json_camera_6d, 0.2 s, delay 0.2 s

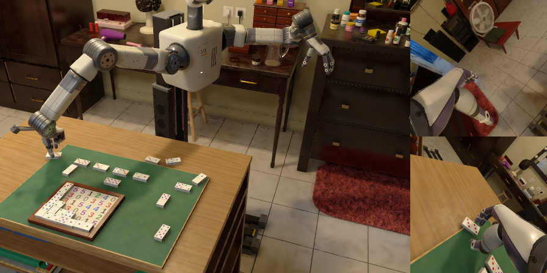R -616 55 1596, -1 82 57, -19 -56 80, 43, tips 15 18 124, 24 76 125, 7 75 125, -10 40 66, -22 40 59. L 495 -304 1761, -2 84 55, -80 -34 50, 96, tips 15 12 123, 21 -106 124, 4 -106 125, -13 -107 122, -28 -104 102. Base. Camera 1814, 2 -84 -55
{"right": {"position": [-0.616, 0.055, 1.596], "rotation": [-0.982, 0.097, -0.159, -0.186, -0.565, 0.804], "gripper": 0.043, "thumb": [0.015, 0.018, 0.124], "index": [0.024, 0.076, 0.125], "middle": [0.007, 0.075, 0.125], "ring": [-0.010, 0.040, 0.066], "little": [-0.022, 0.040, 0.059]}, "left": {"position": [0.495, -0.304, 1.761], "rotation": [-0.602, 0.428, -0.674, -0.798, -0.341, 0.496], "gripper": 0.096, "thumb": [0.015, 0.012, 0.123], "index": [0.021, -0.106, 0.124], "middle": [0.004, -0.106, 0.125], "ring": [-0.013, -0.107, 0.122], "little": [-0.028, -0.104, 0.102]}, "base": [0.000, 0.000, 0.000]}

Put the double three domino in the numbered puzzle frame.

{"right": {"position": [-0.626, 0.058, 1.622], "rotation": [-0.996, 0.037, -0.082, -0.088, -0.576, 0.813], "gripper": 0.043, "thumb": [0.015, 0.018, 0.124], "index": [0.024, 0.076, 0.125], "middle": [0.007, 0.076, 0.125], "ring": [-0.010, 0.040, 0.066], "little": [-0.021, 0.040, 0.059]}, "left": {"position": [0.495, -0.304, 1.760], "rotation": [-0.602, 0.429, -0.673, -0.798, -0.341, 0.496], "gripper": 0.096, "thumb": [0.015, 0.012, 0.123], "index": [0.021, -0.106, 0.124], "middle": [0.004, -0.106, 0.125], "ring": [-0.013, -0.107, 0.122], "little": [-0.028, -0.104, 0.102]}, "base": [0.000, 0.000, 0.000]}
